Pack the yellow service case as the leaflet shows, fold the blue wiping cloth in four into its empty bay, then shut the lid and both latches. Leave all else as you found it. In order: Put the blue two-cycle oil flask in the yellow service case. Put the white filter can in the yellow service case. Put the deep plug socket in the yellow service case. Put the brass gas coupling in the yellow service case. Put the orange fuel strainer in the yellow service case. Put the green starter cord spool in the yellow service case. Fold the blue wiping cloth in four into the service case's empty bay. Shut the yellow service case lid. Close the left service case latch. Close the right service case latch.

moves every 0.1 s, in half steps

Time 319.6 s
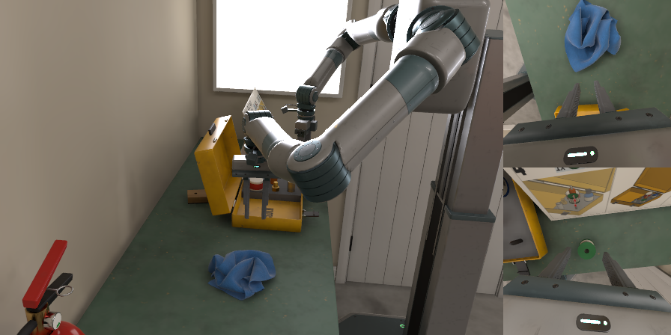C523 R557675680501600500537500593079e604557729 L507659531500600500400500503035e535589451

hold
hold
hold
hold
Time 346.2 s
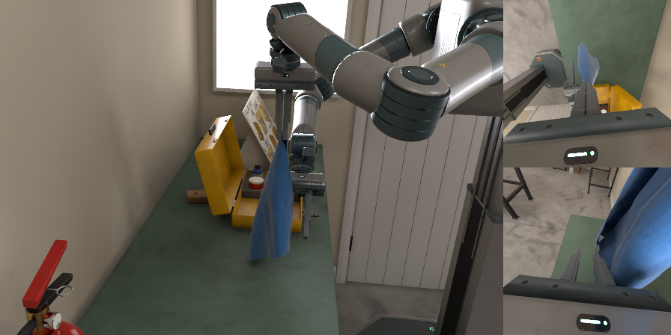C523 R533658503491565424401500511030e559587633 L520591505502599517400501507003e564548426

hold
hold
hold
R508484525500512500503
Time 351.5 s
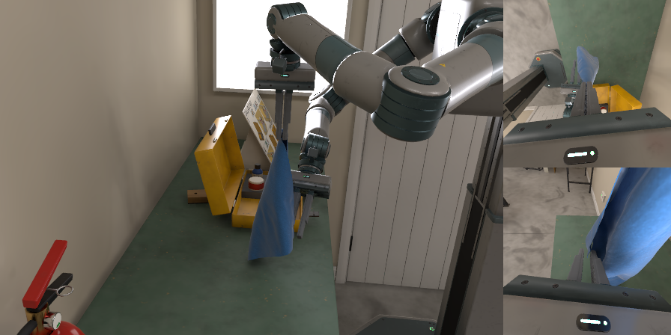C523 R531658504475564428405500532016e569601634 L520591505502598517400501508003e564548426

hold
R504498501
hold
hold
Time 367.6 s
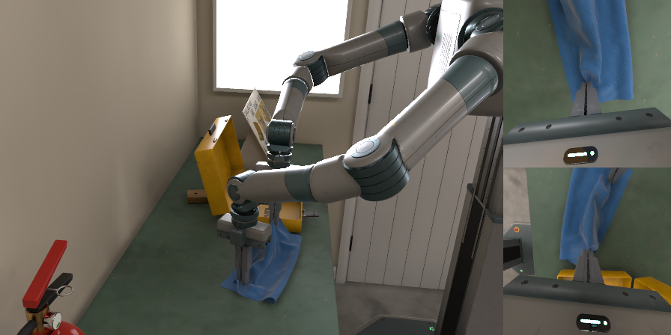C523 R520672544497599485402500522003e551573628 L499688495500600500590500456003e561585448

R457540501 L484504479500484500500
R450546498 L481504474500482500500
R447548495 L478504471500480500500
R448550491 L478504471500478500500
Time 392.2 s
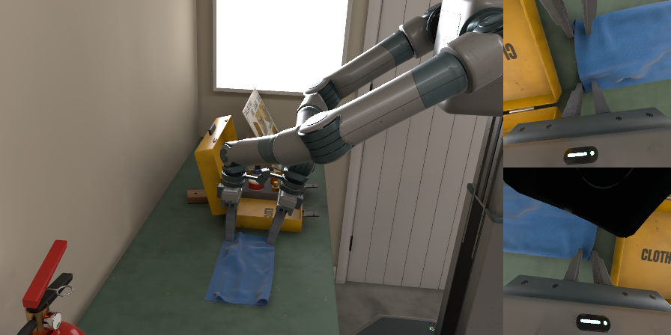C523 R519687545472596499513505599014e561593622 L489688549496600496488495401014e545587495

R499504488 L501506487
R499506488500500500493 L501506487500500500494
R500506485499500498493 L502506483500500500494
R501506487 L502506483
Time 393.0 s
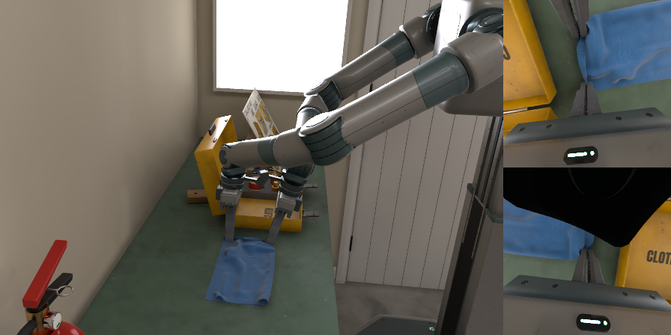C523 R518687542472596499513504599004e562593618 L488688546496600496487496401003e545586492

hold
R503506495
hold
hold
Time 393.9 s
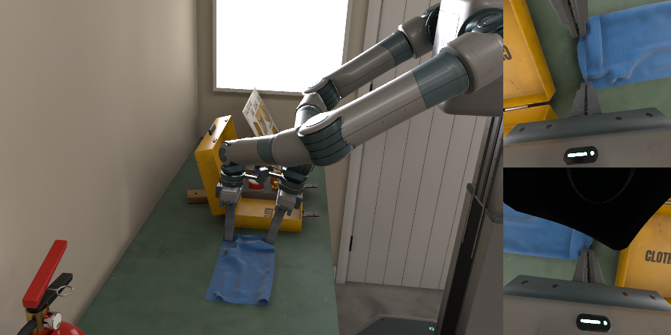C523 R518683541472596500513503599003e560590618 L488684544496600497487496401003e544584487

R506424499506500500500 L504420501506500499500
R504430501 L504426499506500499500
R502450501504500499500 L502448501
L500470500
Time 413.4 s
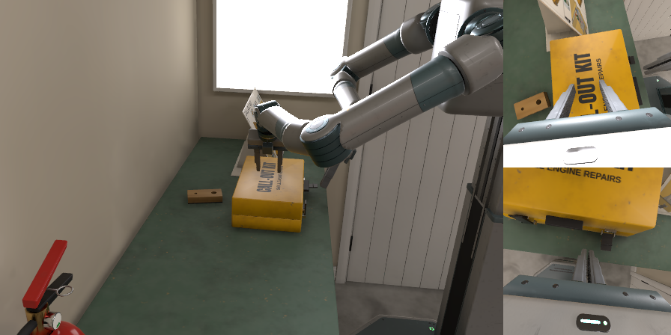C523 R568674620466594503511501599005e596587698 L519659615506587549599500488060e547592503

R508544579e552474549 L503532503
R491560544e524500514 L501530498
R478560518e502512493 L501532498
R475544506
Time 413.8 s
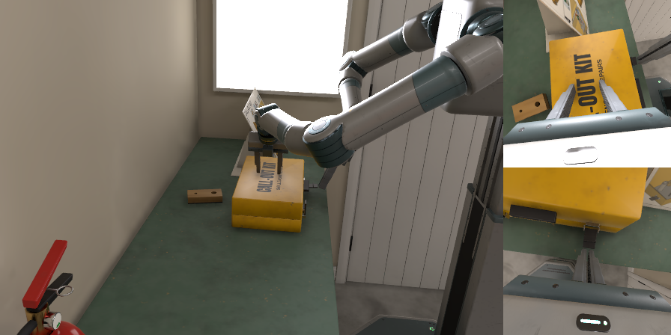C523 R568682630466594504511500599005e603584704 L519660616506586550599500488060e548593504

R478510502
R484480502
R480460503
R474452503
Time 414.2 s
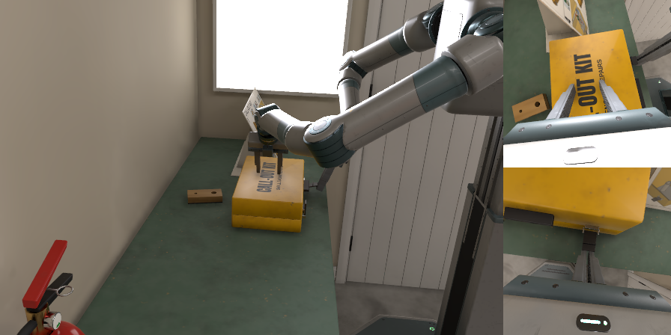C523 R567682630467594503511500599005e602583704 L519660616506586550599500488060e548593504

R468452504
R466456503
R466468505
R466478505e481480499
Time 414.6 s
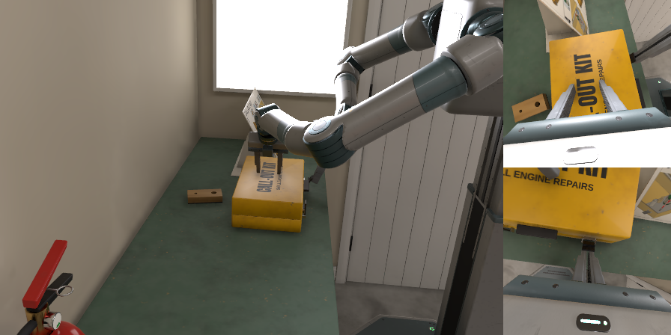C523 R561675630466594503511500599005e600580705 L519660616506586550599500488060e548593504

R468488504e481484497
R468492504
R470496504
R464494505
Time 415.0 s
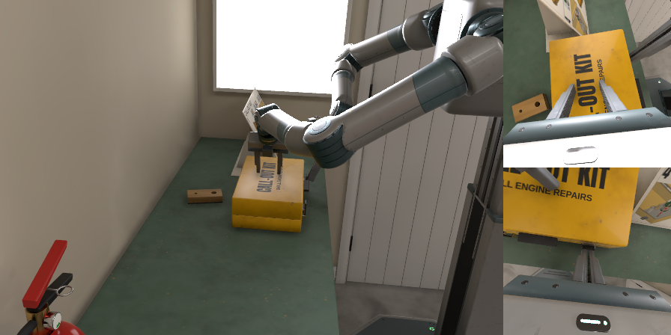C523 R558674631468595503511500599005e598577705 L519660616506586550599500488060e548593504

R462494506
hold
hold
L504532499
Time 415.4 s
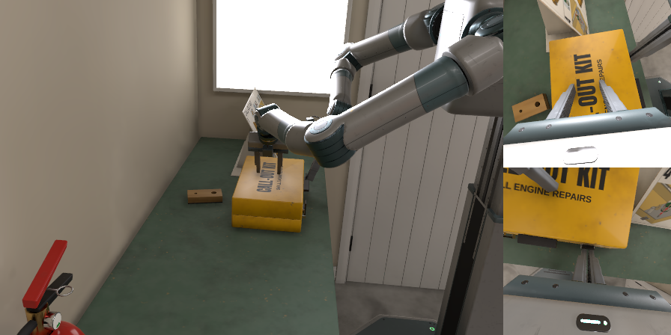C523 R558673631470595503511500599005e597576705 L519660616506586550599500488060e548593505

hold
hold
R502490499 L502500491
R530476496 L500470477
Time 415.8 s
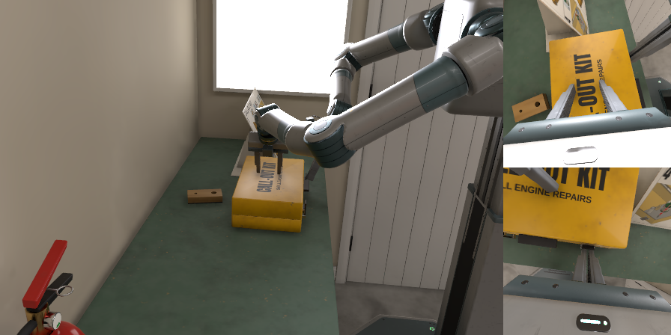C523 R558673631469595503511501599005e597576705 L519660615506586550599500488060e548593505

R538442496e519490516 L497444447
R541408498501500504526e510464522 L493420417
R528380511500500494500e505428534 L495420392
R520374530500500484540e509406543 L495432377
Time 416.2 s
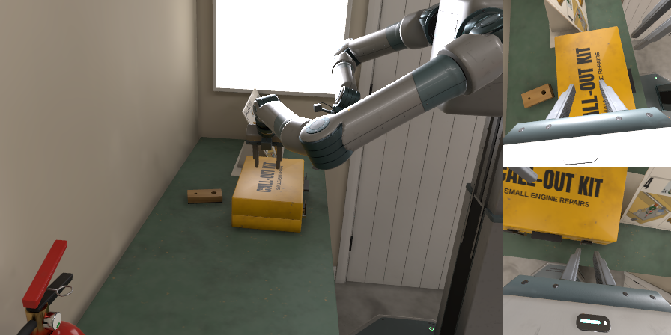C523 R562656633470595503511500599047e599568710 L517648600505587549599500489060e546587488

R517384549497500474529e521394548 L490442374
R518404555497500472500e526400545 L486448373
R515436542496500478500e525432533 L486450373
R512466522498500486500 L486450374
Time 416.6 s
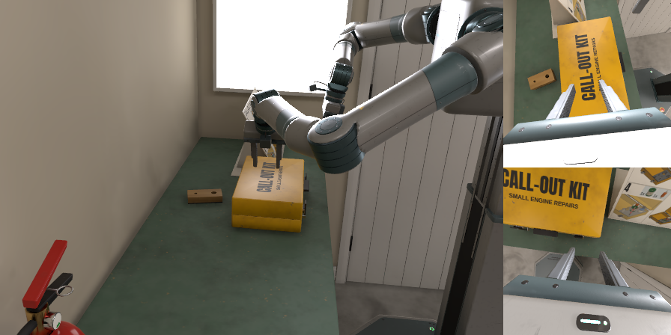C523 R565644640481598501511501599060e603557716 L515641583505587549599500489060e547584474

L489452377
L492456388
L495468423
hold
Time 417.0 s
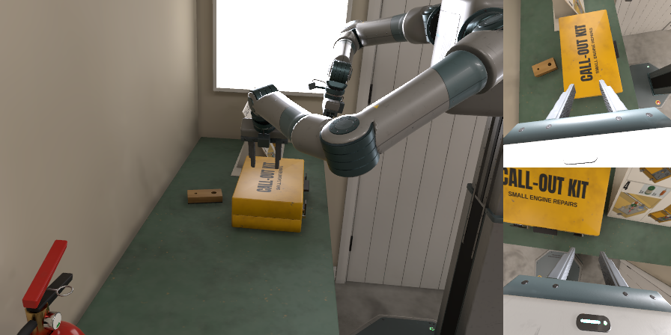C523 R565643640483599502511500599060e604555716 L514635567506587550599500489060e550579459

L500494485
hold
hold
hold
hold
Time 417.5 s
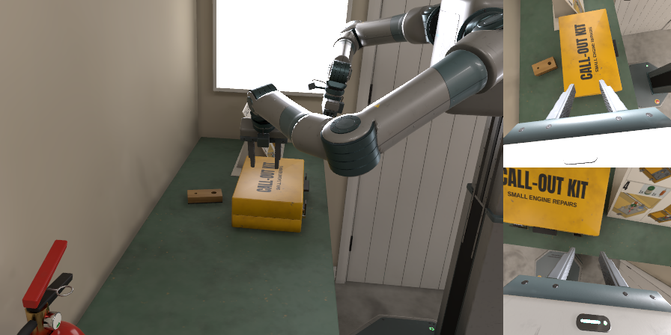C523 R565644640483599502511500599060e604555716 L513634566506587549599500488060e551578458

hold
R501500498 L501502496
hold
hold
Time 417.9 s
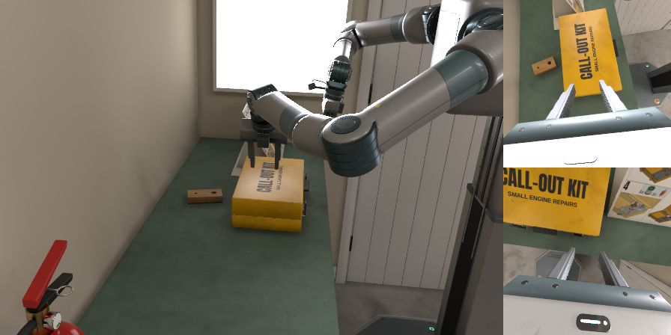C523 R565644640483599502511500599060e604555716 L513635566506587549599500488060e551578458

R501498498
hold
hold
hold
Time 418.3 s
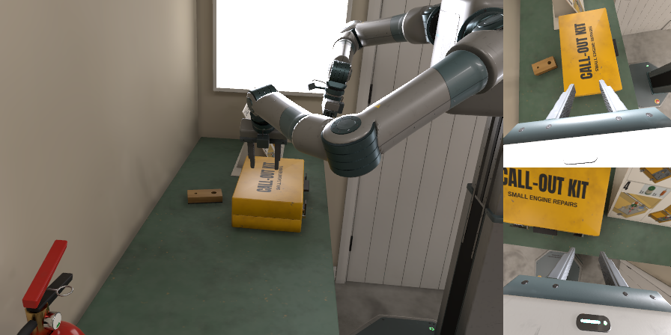C523 R565644640483599502511500599060e603555716 L513635565506587549599500488060e551578458

hold
hold
hold
hold
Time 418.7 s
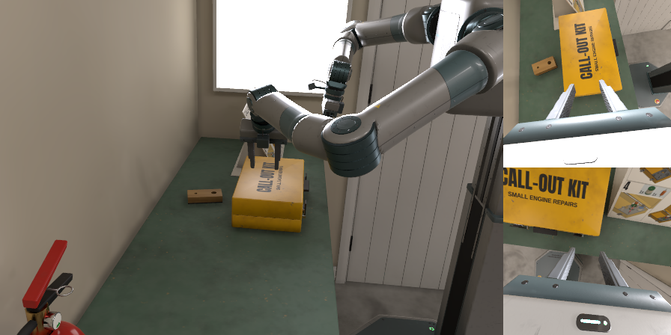C523 R565644640483599502511500599060e603555716 L513635565506587549599500488060e551578458

done
